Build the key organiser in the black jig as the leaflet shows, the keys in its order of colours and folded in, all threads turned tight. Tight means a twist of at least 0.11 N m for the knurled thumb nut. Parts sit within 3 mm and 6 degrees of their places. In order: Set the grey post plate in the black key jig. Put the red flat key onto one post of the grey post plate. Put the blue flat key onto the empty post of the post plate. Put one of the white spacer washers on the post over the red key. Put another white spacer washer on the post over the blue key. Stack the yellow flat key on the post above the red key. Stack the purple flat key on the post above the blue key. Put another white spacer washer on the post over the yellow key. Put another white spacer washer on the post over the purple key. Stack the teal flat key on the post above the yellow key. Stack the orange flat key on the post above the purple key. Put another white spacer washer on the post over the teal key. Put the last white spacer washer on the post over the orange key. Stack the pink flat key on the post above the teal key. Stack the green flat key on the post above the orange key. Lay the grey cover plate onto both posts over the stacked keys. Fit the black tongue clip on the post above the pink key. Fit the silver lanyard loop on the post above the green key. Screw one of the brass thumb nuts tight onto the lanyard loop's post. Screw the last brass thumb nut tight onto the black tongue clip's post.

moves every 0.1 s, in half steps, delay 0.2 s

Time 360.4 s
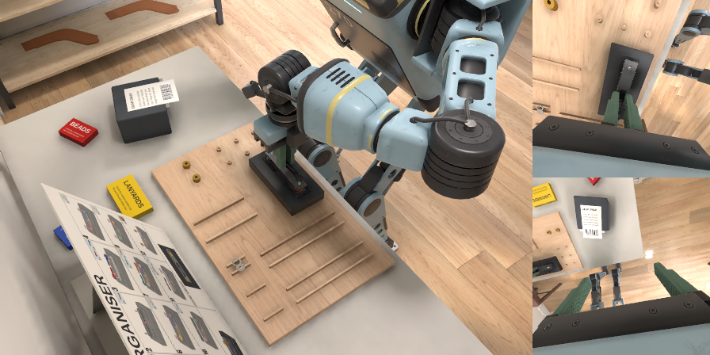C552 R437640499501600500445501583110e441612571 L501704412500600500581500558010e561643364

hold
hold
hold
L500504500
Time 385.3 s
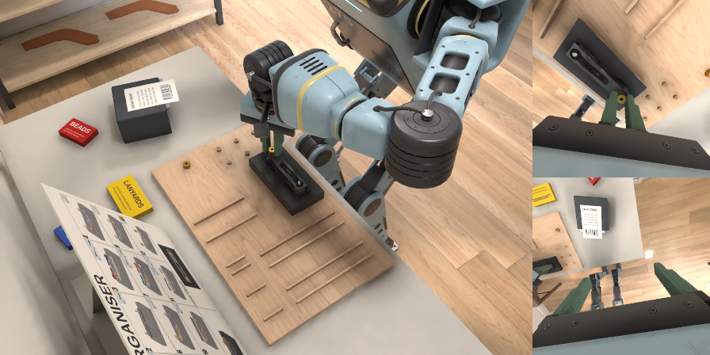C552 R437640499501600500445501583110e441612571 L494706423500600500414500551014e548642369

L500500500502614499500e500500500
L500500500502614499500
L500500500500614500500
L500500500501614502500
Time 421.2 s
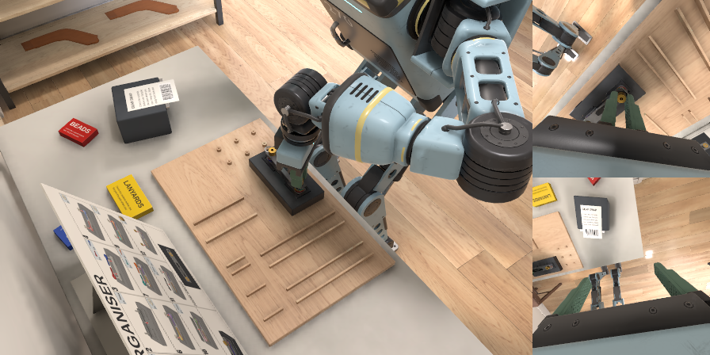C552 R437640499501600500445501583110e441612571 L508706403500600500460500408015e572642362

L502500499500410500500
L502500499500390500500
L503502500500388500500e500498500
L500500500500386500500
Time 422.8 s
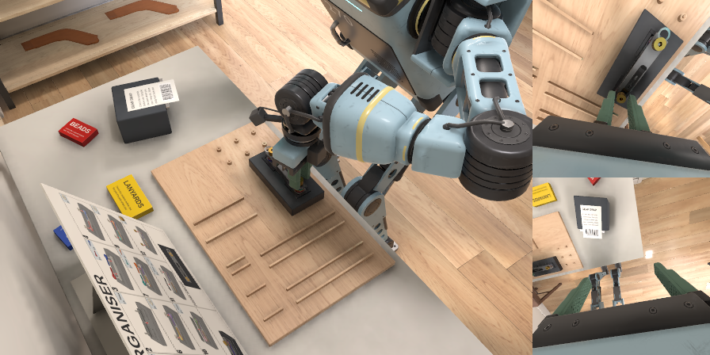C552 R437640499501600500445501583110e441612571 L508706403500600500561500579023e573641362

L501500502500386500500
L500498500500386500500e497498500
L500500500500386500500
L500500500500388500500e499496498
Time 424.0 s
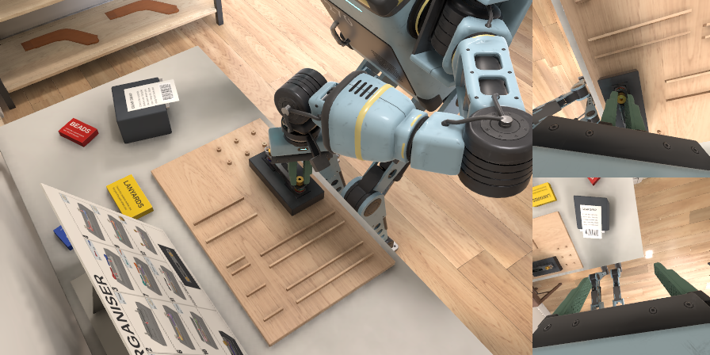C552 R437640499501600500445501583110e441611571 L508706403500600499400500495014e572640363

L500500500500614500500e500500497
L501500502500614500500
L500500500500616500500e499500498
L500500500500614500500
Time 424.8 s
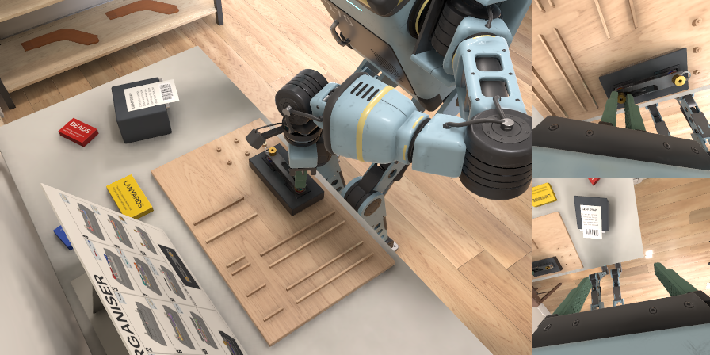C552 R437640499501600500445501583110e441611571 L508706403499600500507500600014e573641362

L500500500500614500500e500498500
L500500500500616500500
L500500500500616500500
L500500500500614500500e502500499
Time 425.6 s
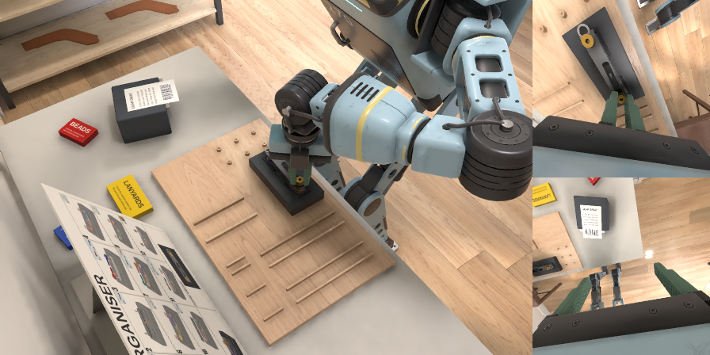C552 R437640499501600500445501583110e441611571 L508706403500600500598500479014e573641362

L500498500500614500500
L500498500500614500500e500498500
L500498500500612500500
L498498501500612500500
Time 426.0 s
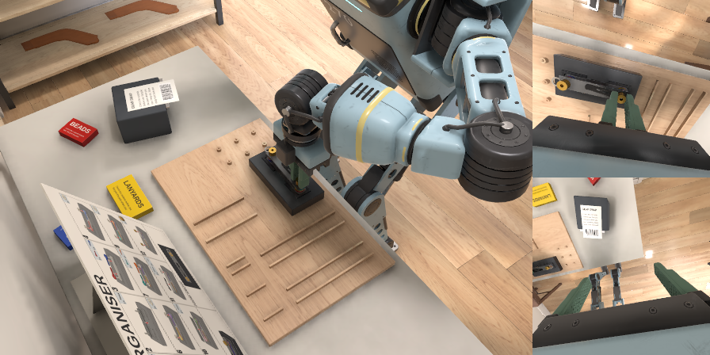C552 R437640499501600500445501583110e441611571 L508706403500600500548500412014e573642362

L498500501500614500500e502500499
L499500498500584500500
L500500500500538500500
hold
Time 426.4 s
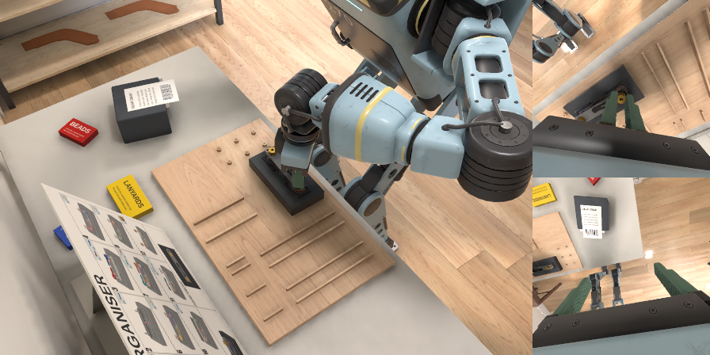C552 R437640499501600500445501583110e441611571 L508706403500600500468499405014e572642362

hold
L500498500500492500510
L500498500500452500509
L500500500500410500500e502498499
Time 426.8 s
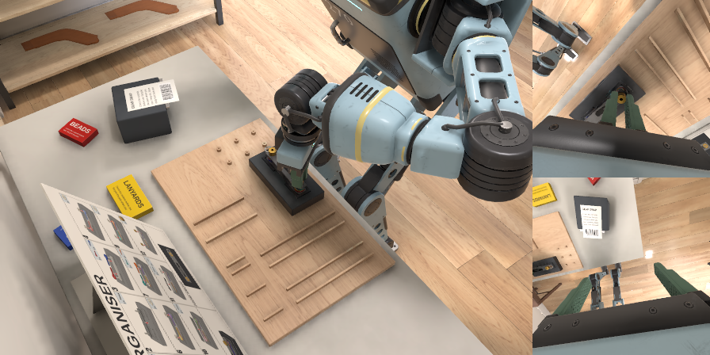C552 R437640499501600500445501583110e441611571 L508706403500600500461500408015e572642362

L502502499500392500500
L500500500500388500500e502496499
L500500500500386500500
L500500500500386500500
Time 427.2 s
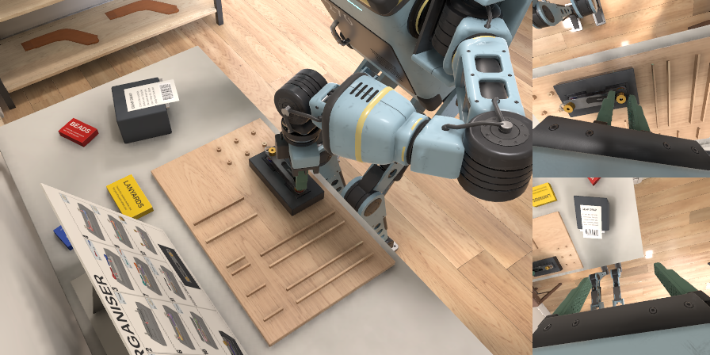C552 R437640499501600499445501583110e441611571 L508706403500600500525500403023e573642362

L502502499500386500500e500496500
L500500500500386500500
L500500500500386500500
L500500500500386500500e502498499
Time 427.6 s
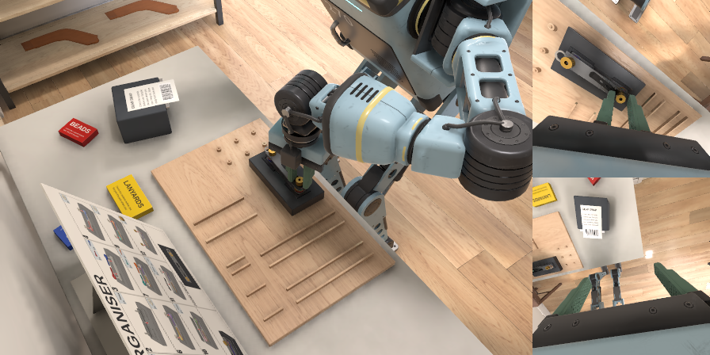C552 R437640499501600500445501583110e441611571 L508706402500600500589500455023e573641362

L500500500500386500500
L501500502500386500500
L501502502500388500500e497496500
L500500500500388500500
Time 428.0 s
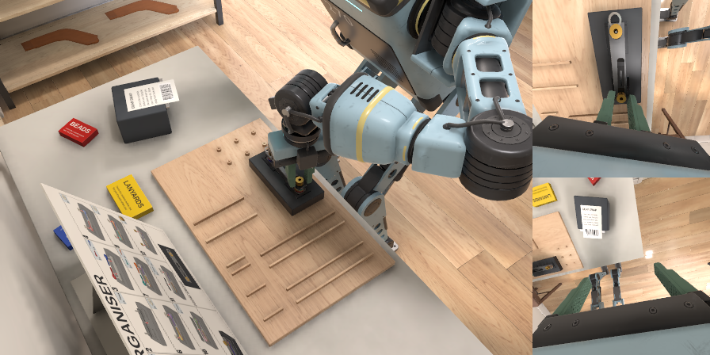C552 R437640499501600499445501583110e441611571 L508706403500600500596500528023e573641362

L500498500500386500500
L500500500500386500500e497500500
L500500500500386500500
L500500500500386500500e497498500
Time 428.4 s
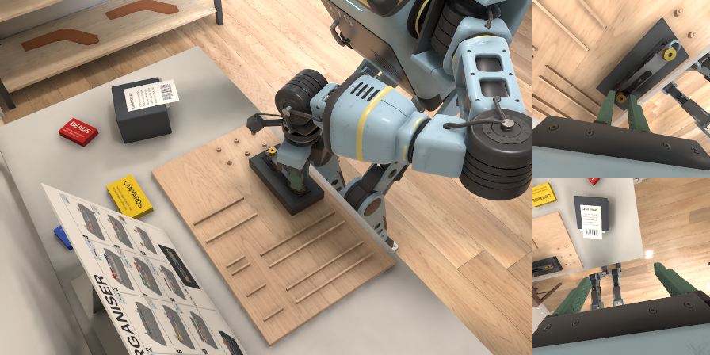C552 R437640499501600500445501583110e441611571 L508706403500600500532500595023e573641362

L500500500500386500500
L498500501500386500500e497496500
L500500500500386500500
L500500500500386500500e499498498
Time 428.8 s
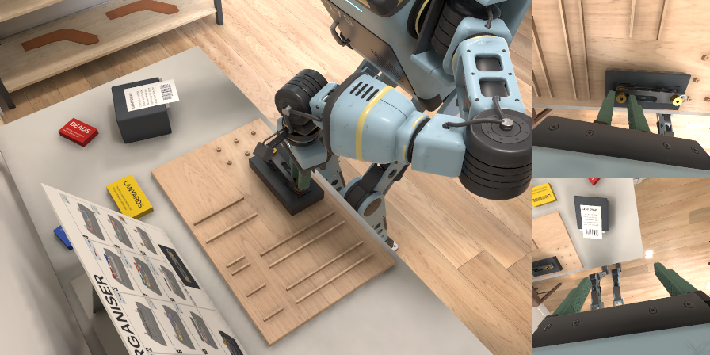C552 R437640499501600499445501583110e441611571 L508706403500600500450500586023e573641362

L500500500500386500500
L500500500500386500500e499496498
L500500500500392500477
L500500500500462500500
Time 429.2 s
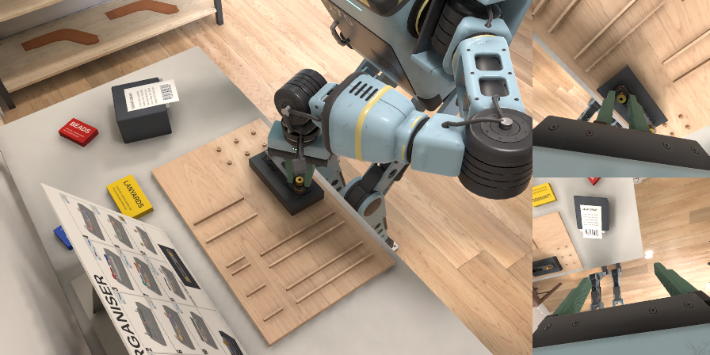C552 R437640499501600500445501583110e441611571 L508706403500600500402500519023e572640362

L500500500500552500500e502500499
L500500500500602500500
L500500500500612500500e502500499
L500500500500614500500
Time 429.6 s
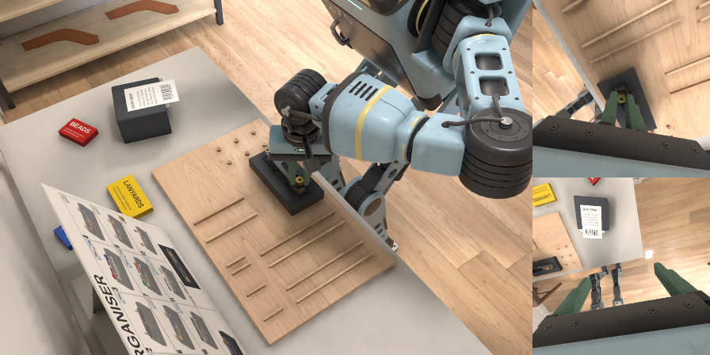C552 R437640499501600500445501583110e441611571 L508706403500600500401500515014e572640362

L500500500500614500500e502500499
L500500500500614500500
L500500500500614500500e499500498
L500500500500614500500
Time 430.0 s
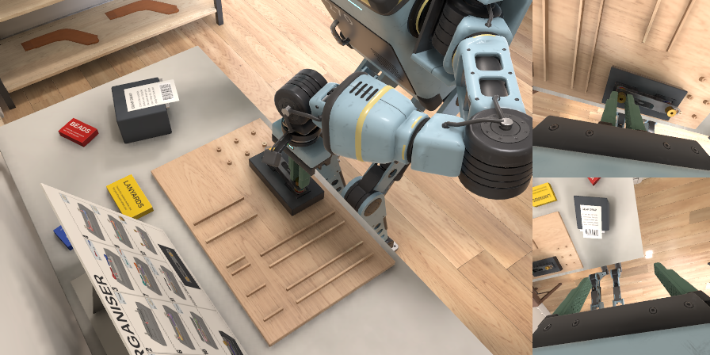C552 R437640499501600500445501583110e441611571 L508706403500600500446500584014e572640362

L500500500500614500500e502500499
L500500500500614500500
L500500500500614500500e500498500
L500500500500614500500
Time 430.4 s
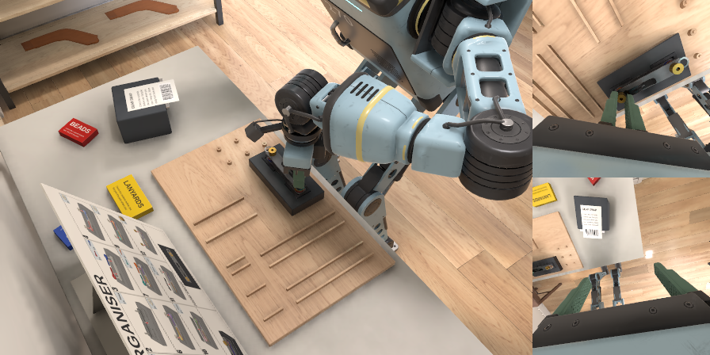C552 R437640499501600499445501583110e441611571 L508706403500600500528500596014e573641362

L500500500500614500500
L500500500499614498500e497502500
L500500500499614498500
L500500500500614500500e500496500
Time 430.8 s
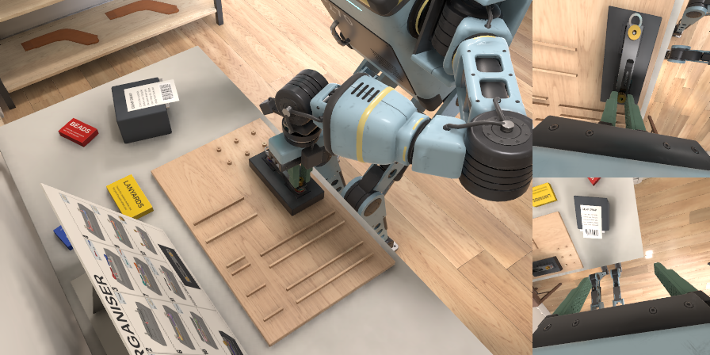C552 R437640499501600500445501583110e441611571 L508706403499600500591501541014e573641362

L500500500500614500500
L500500500500614500500
L500500500502614499500e502502499
L500500500502612499500
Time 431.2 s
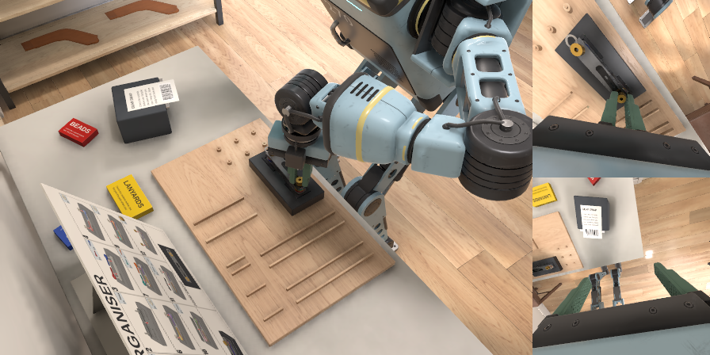C552 R437640499501600499445501583110e441611571 L508706403500600500595500469014e573641362

L500500500500614500500e500500500
L500500500500614500500
L500500500500614500500e497496500
L498500501500614500500
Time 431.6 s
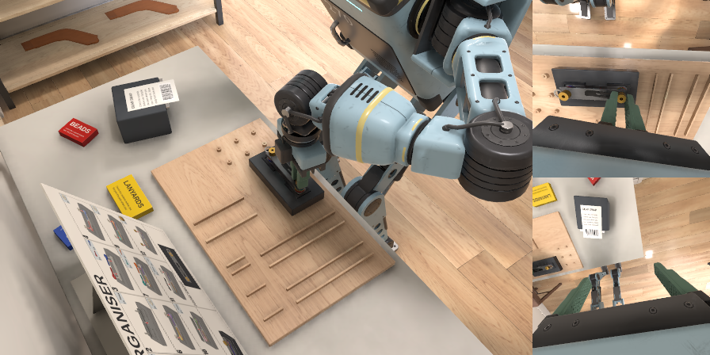C552 R437640499501600500445501583110e441611571 L508706403500600500529500404014e573642362

L498500501500584500500
L500500500500540500500
hold
hold
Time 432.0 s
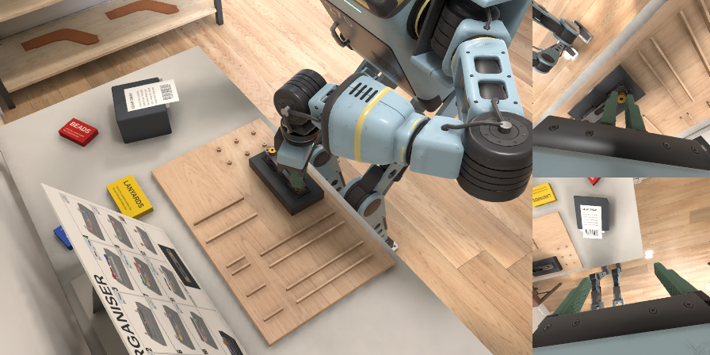C552 R437640499501600499445501583110e441612571 L508706403500600500461500408014e572642362

L500500500500492500510
L500500500500452500509
L500500500500410500500e498494501
L500500500500390500500
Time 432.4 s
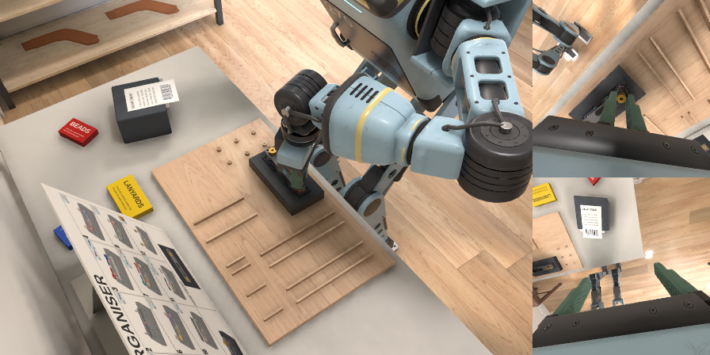C552 R437640499501600499445501583110e441612571 L508706403500600500466500406023e573642362

L500500500500386500500
L502502499500386500500e500498500
L500500500498388501500
L500500500500386500500
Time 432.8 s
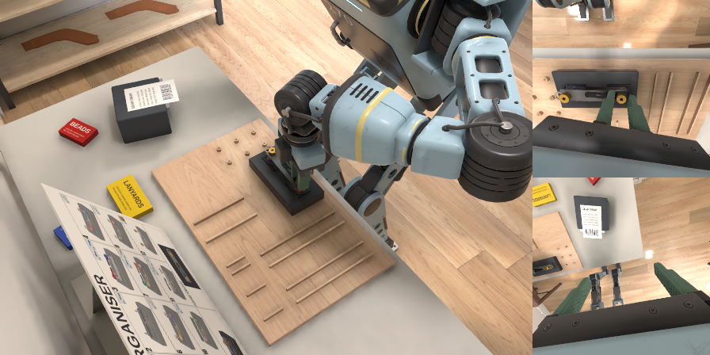C552 R437640499501600500445501583110e441611571 L508706403500600500545500411023e573642362

L500500500500386500500e502498499
L500500500500386500500
L500500500500386500500
L500500500500386500500e497494500
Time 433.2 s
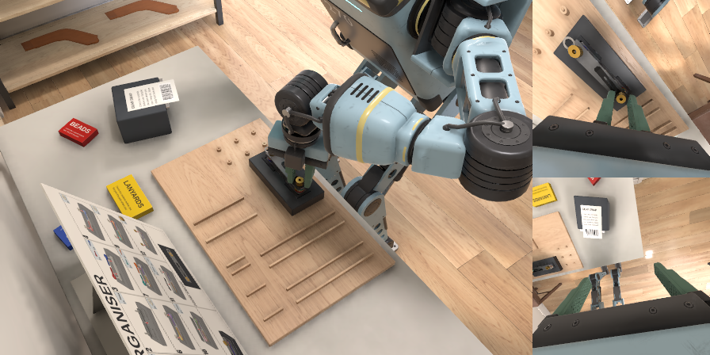C552 R437640499501600499445501583110e441611571 L508706403500600500594500465023e573641362

L500500500500386500500
L500500500500386500500
L500500500500386500500e497498500
L500500500500386500500
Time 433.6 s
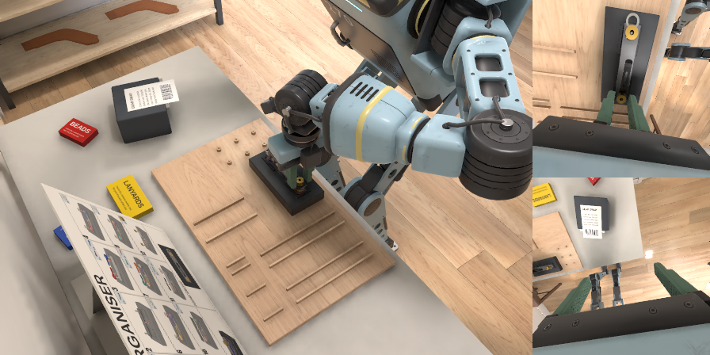C552 R437640499501600500445501583110e441611571 L508706403500600500582500557023e573641362

L501500502500386500500
L501500502500386500500e499498498
L500500500500386500500
L500500500500386500500e499498498
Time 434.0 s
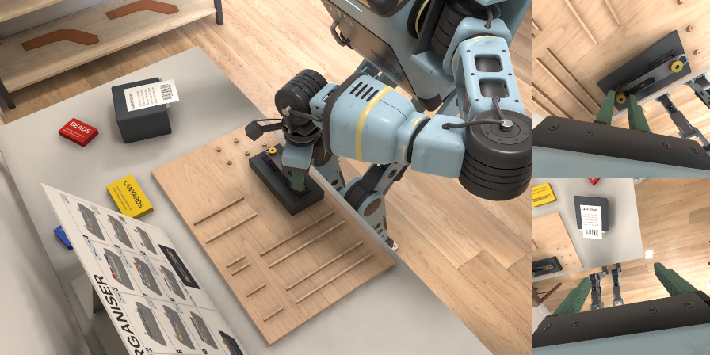C552 R437640499501600500445501583110e441611571 L508706403500600500522500598023e573641362

L500500500500386500500
L500500500500386500500e499498498
L500500500500386500500
L500500500498386501500e499496498
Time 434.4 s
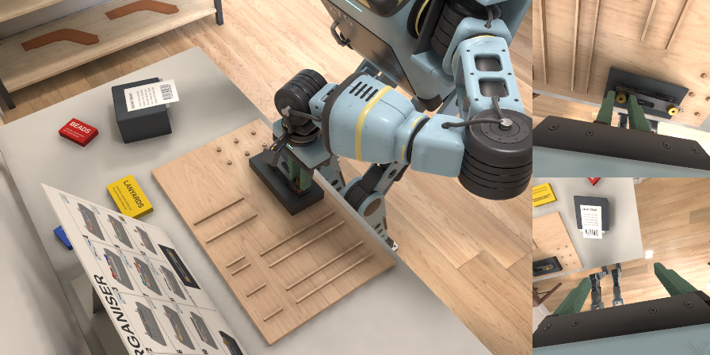C552 R437640499501600500445501583110e441611571 L508706403500600500432500574023e572641362

L500500500498386501500
L498500501501394502477e499498498
L500500500501462502500
L499500498500552500500
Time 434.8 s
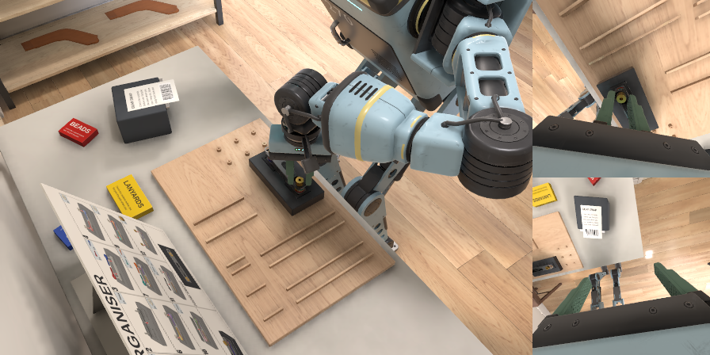C552 R437640499501600500445501583110e441611571 L508706403500600499400500499022e572640362

L500500500500602500500e499500498
L500500500500614500500
L500500500500614500500e499500498
L500500500500612500500
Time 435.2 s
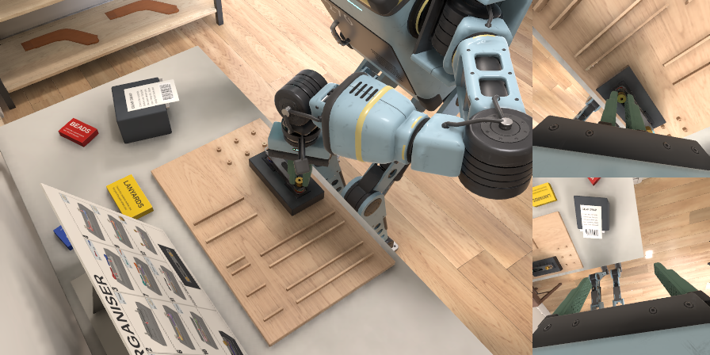C552 R437640499501600500445501583110e441611571 L508706403500600500407500536015e572640362

L500500500500612500500e499500498
L500500500500614500500
L500500500500616500500e497498500
L500500500500614500500
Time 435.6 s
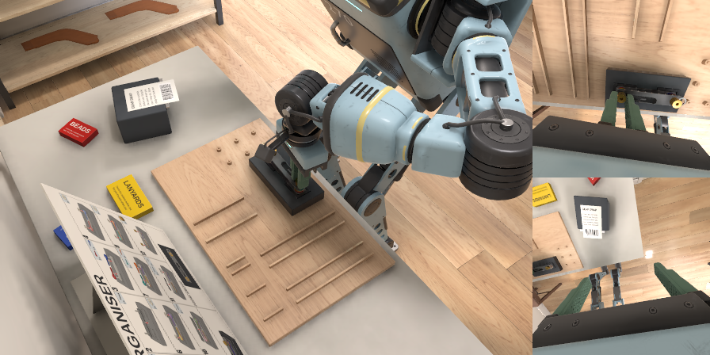C552 R437640499501600499445501583110e441611571 L508706403500600500455500589015e573641362

L500500500500614500500
L500500500500614500500e497498500
L500500500499614498500
L500500500499612498500
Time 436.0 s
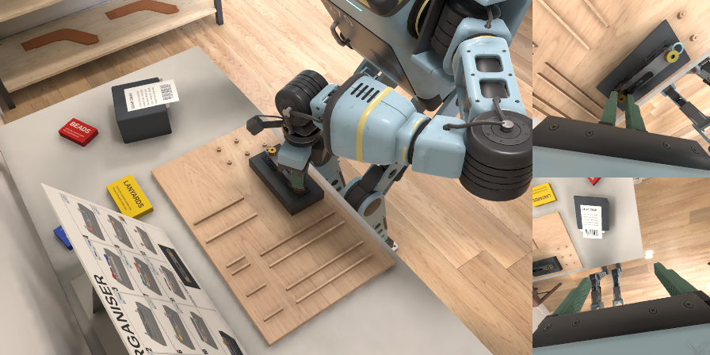C552 R437640499501600500445501583110e441611571 L508706403500600500548500587015e573641362

L500500500500614500500e500500500
L500500500500614500500
L500500500500614500500
L500500500500614500500e500500500
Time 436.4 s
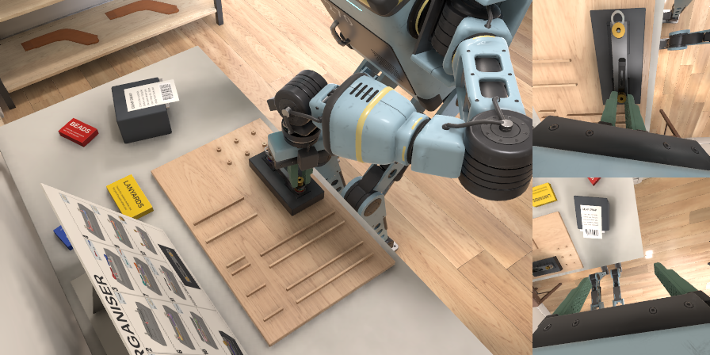C552 R437640499501600499445501583110e441611571 L508706403500600500598500521015e573641362

L501500502502616499500
L501498502500614500500
L501500502500612500500e500498500
L501500502500614500500
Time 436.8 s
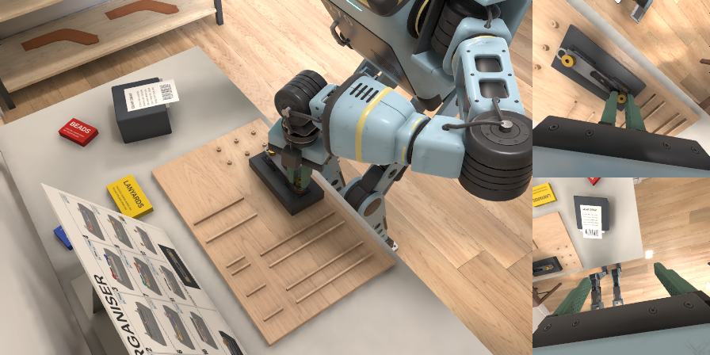C552 R437640499501600500445501583110e441611571 L508706403500600500586500449015e573641362

L500498500502614499500
L500498500502614499500e500502500
L500498500500614500500
L500500500500584500500
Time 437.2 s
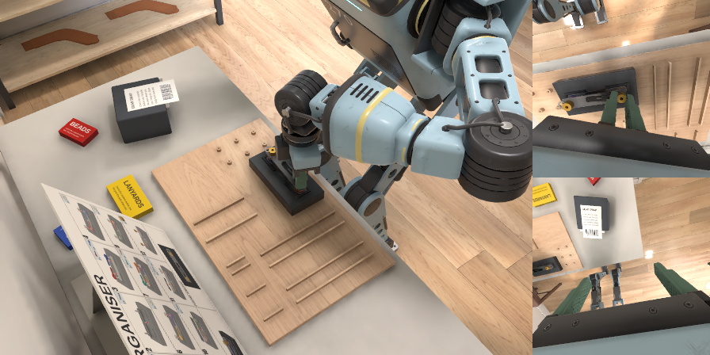C552 R437640499501600500445501583110e441611571 L508706403500600500508500400015e573642362

L500500500500538500500
hold
hold
L500498500500450500510e500492500
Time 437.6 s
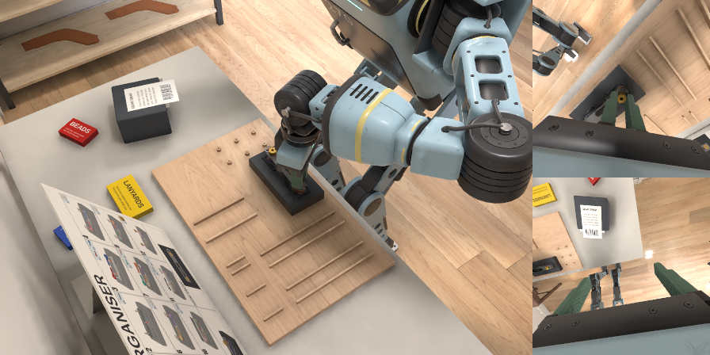C552 R437640499501600500445501583110e441611571 L508706403500600500460500408015e573642362

L500500500500400500508
L500500500500384500500
L502500499500382500500e500496500
L502500499500384500500
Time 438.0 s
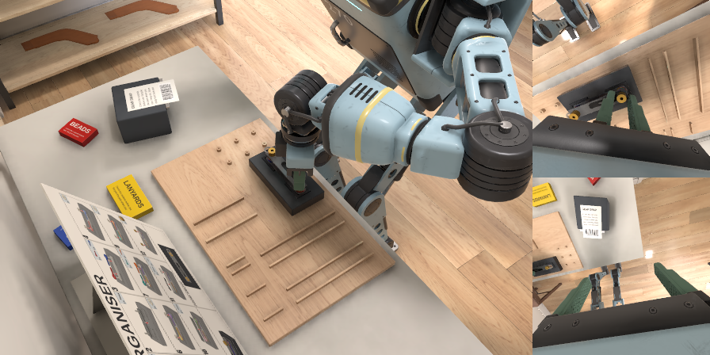C552 R437640499501600500445501583110e441611571 L508706403500600500495500400024e572642362

L501500502500386500500
L501500502500386500500e500496500
L500502500500384500500
L500500500500384500500
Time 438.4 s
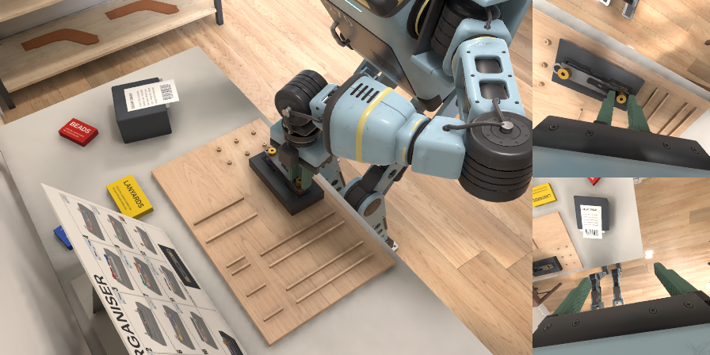C552 R437640499501600499445501583110e441611571 L508706403500600500580500440023e573642362

L500500500500386500500e497496500
L500500500500386500500
L500500500500386500500
L500500500500386500500e497496500
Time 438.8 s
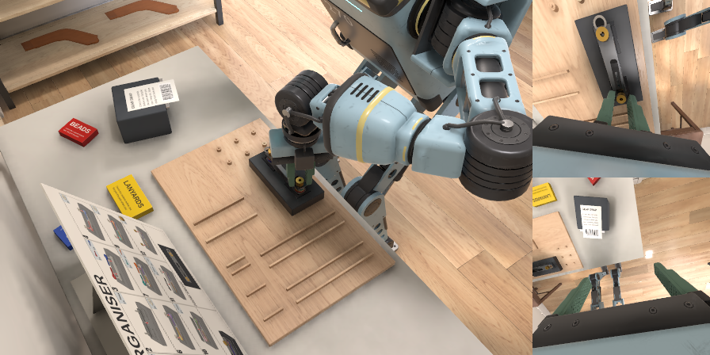C552 R437640499501600500445501583110e441611571 L508706403500600500598500522023e573641362

L500500500500388500500
L500500500500388500500
L500500500500386500500e496500501
L500500500500386500500
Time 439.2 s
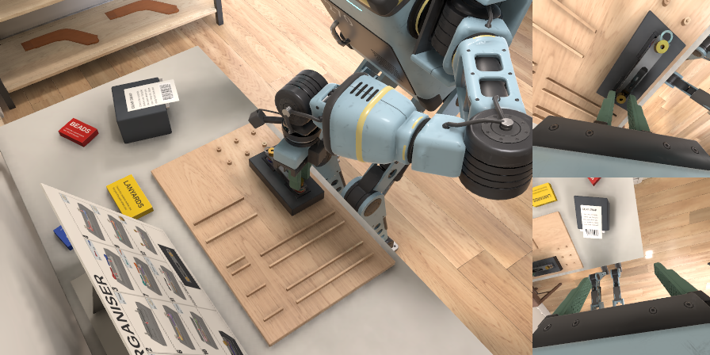C552 R437640499501600499445501583110e441611571 L508706403500600500547500588023e573641362

L500500500500388500500
L500500500500386500500e499496498
L500500500500388500500
L500500500500386500500
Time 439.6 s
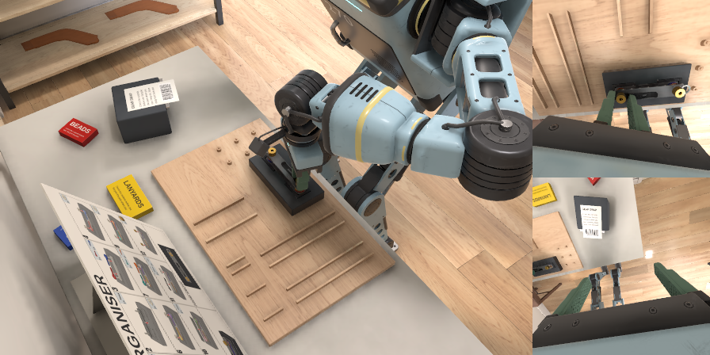C552 R437640499501600500445501583110e441611571 L508706403500600500465500594023e573641362

L500500500500386500500e499498498
L500500500500386500500
L500500500498384501500e499496498
L500500500498382501500
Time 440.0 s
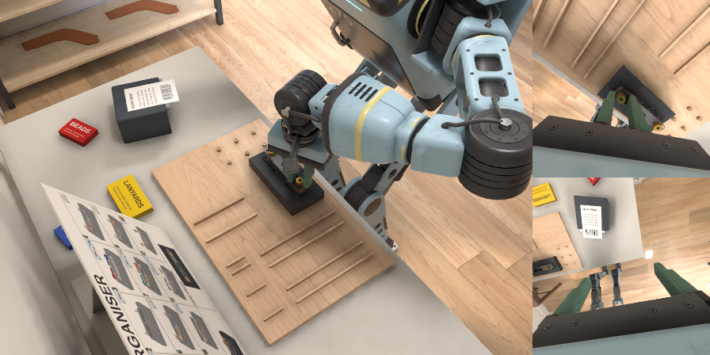C552 R437640499501600500445501583110e441611571 L508706403500600500406500535023e572641362

L498500501501382502500e499498498
L500500500501396502500
L502500499500440500500
L500500500
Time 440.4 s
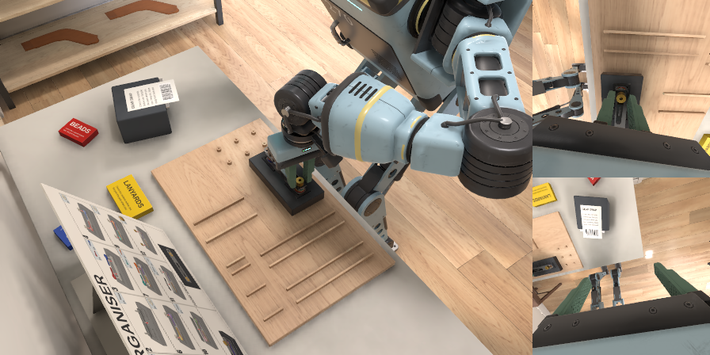C552 R437640499501600500445501583110e441611571 L508706403500600500413500451023e572640362

L500500500500498500500
L500500500
L500500500500514500477
L500500500500556500500e497498500
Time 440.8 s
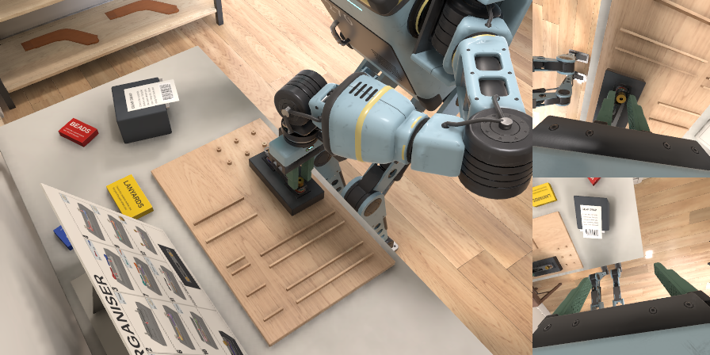C552 R437640499501600500445501583110e441611571 L508706403500600500422500437023e572640362

L500500500500594500500
L500500500500610500500e499500498
L500500500500612500500
L500500500500614500500e499500498
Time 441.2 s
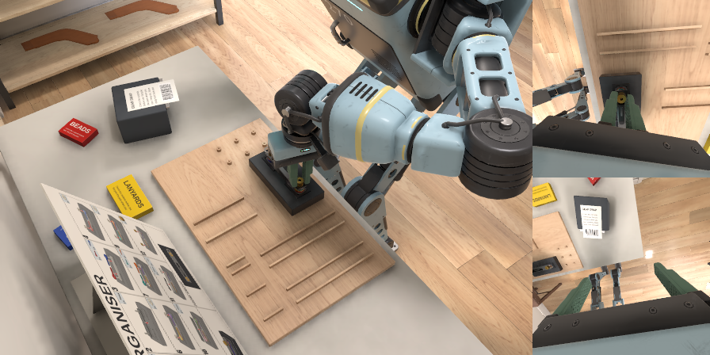C552 R437640499501600500445501583110e441611571 L508706403500600500402500481015e572640362

L500500500500614500500
L500500500500614500500e497500500
L500500500500612500500
L500500500500612500500e497498500
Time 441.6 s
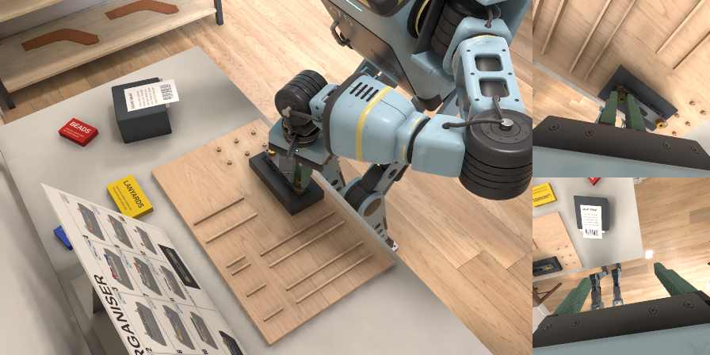C552 R437640499501600500445501583110e441611571 L508706403500600500415500552015e573641362

L500500500500612500500
L500500500500612500500
L500500500500612500500e497498500
L500500500500612500500
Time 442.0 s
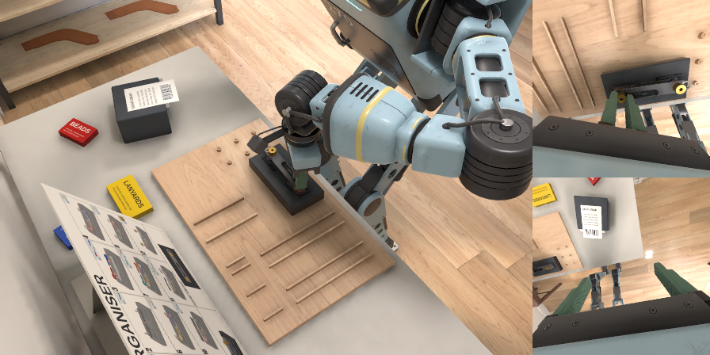C552 R437640499501600499445501583110e441611571 L508706403500600500493500600015e573641362

L500500500500612500500
L500500500499612498500e497502500
L500500500500612500500
L500500500500612500500e500496500
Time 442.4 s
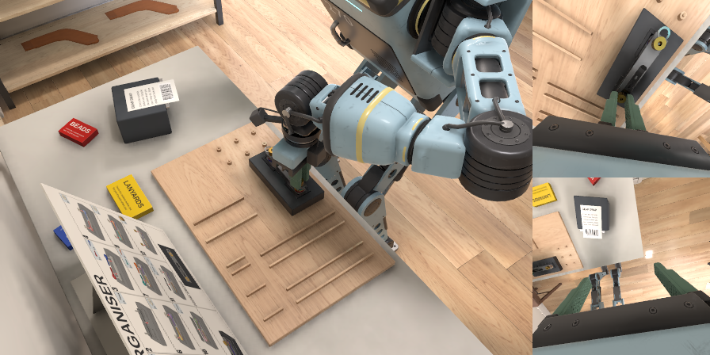C552 R437640499501600500445501583110e441611571 L508706403500600500570500572015e573641362

L500500500500612500500
L500500500500614500500
L500500500500612500500e502500499
L500500500500612500500
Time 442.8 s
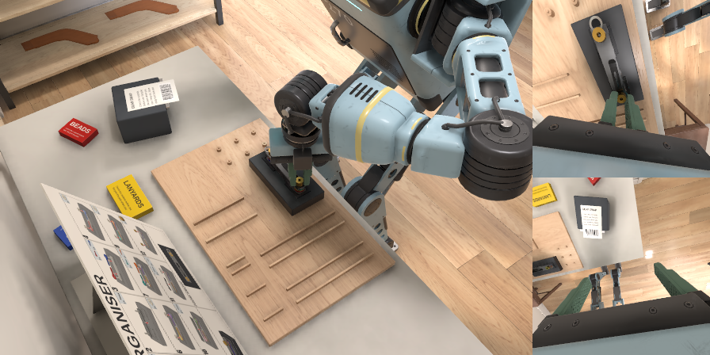C552 R437640499501600499445501583110e441611571 L508706403500600500600500496015e573641362

L501500502500614500500
L501500502500614500500e500498500
L500500500500598500500
L500500500500558500500
